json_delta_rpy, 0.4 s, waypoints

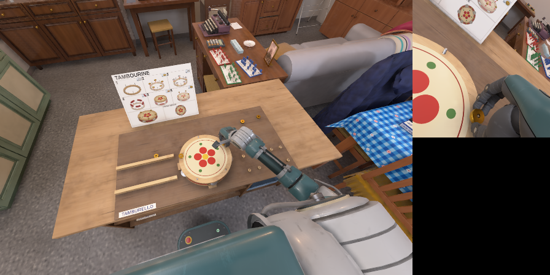R 483 -220 77, 0 0 -100, 100 3 0, 16, tips 13 31 124, 24 63 124, 6 62 124, -10 43 56, -22 42 51. Base. Camera 118 -25 763, 52 -14 -84, -27 -96 0

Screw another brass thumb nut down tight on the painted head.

{"arm": {"position": {"x": 1.7, "y": 2.3, "z": 0.5}, "rotation": {"roll": -0.2, "pitch": 0.1, "yaw": -29.9}, "grip": 0.01, "thumb": {"thumb_x": 6.5, "thumb_y": 23.0, "thumb_z": -8.8}, "index": {"index_x": -1.8, "index_y": -9.6, "index_z": -3.4}, "middle": {"middle_x": -0.3, "middle_y": -9.2, "middle_z": -4.0}, "ring": {"ring_x": -0.1, "ring_y": -0.4, "ring_z": 0.1}, "little": {"little_x": 0.5, "little_y": -0.4, "little_z": 0.3}}, "base": {"forward": 0.0, "left": -0.1, "turn_left": 0.0}}
